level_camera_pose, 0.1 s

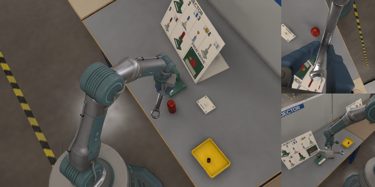R -146 1489 696, -16 99 6, -95 -17 28, 25. Base. Camera 1680, -14 90 41, 99 16 0
R464872424484599506405483528025 B500500500

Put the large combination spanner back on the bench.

R464872424484599505405483527000
